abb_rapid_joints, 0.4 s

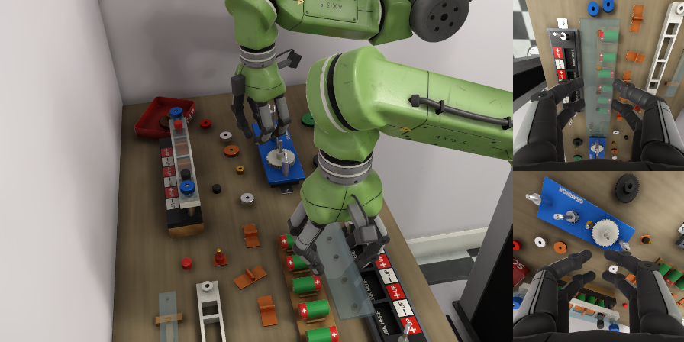R joints -4 -6 29 83 130 135 15, 465 -170 110, 0 0 -100, -48 88 0, 17, tips 19 -17 145, 18 16 144, -18 13 144, -18 -13 144. L joints -5 -24 53 80 126 141 -49, 425 167 151, 0 0 -100, 100 0 0, 38, tips 18 27 146, 18 -28 147, -18 -27 146, -18 27 146. Torso joints 834. Base. Camera 587 585 683, -11 -74 -66, -98 17 -3
T_ROB_R: MoveAbsJ [-4.0,-5.7,28.9,82.7,130.1,134.6,15.4], vmax, fine, tool0;
T_ROB_R: g_MoveTo 16.9;
T_ROB_R: Set_thumb [18.7,-16.8,144.7];
T_ROB_R: Set_index [18.4,16.1,144.4];
T_ROB_R: Set_middle [-18.4,12.8,143.9];
T_ROB_R: Set_ring [-18.4,-12.5,144.0];
T_ROB_L: MoveAbsJ [-4.9,-23.6,52.8,79.8,125.9,140.6,-49.5], vmax, fine, tool0;
T_ROB_L: g_MoveTo 38.4;
T_ROB_L: Set_thumb [18.4,26.9,146.0];
T_ROB_L: Set_index [18.4,-27.5,146.5];
T_ROB_L: Set_middle [-18.4,-27.3,146.5];
T_ROB_L: Set_ring [-18.4,27.2,146.3];
Set_torso [834.2];
Set_base [0.0,0.0,0.0];

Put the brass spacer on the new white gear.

T_ROB_R: MoveAbsJ [-2.0,9.3,15.9,68.3,142.2,114.5,24.3], vmax, fine, tool0;
T_ROB_R: g_MoveTo 26.6;
T_ROB_R: Set_thumb [18.7,-21.2,147.2];
T_ROB_R: Set_index [18.4,21.4,146.2];
T_ROB_R: Set_middle [-18.4,21.3,146.3];
T_ROB_R: Set_ring [-18.4,-21.2,146.4];
T_ROB_L: MoveAbsJ [-5.0,-24.0,52.9,80.1,125.9,140.7,-49.5], vmax, fine, tool0;
T_ROB_L: g_MoveTo 23.4;
T_ROB_L: Set_thumb [18.4,11.4,141.4];
T_ROB_L: Set_index [18.4,-8.2,141.3];
T_ROB_L: Set_middle [-18.4,-8.0,141.2];
T_ROB_L: Set_ring [-18.4,6.8,140.0];
Set_base [0.0,-0.1,0.0];
